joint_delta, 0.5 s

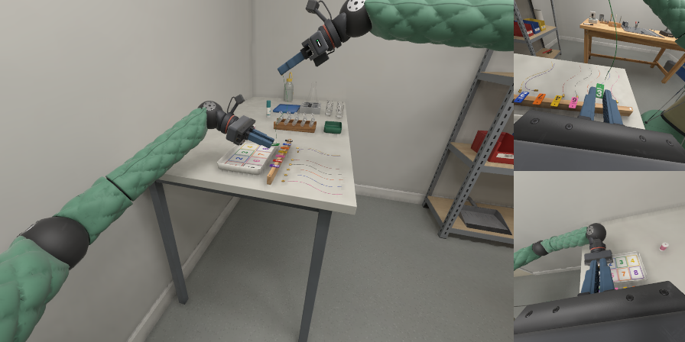R joints -22 118 39 103 147 -47 145, 755 -357 300, 47 68 -57, 82 -57 0, 5. L joints 77 2 -60 70 130 -80 112, 748 -316 95, -61 -72 -33, -74 66 -8, 14. Torso joints 356. Camera 146 -39 344, 82 -32 -47, -37 -93 0

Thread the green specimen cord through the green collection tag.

R500500500500500500500501 L500507498515501502518496
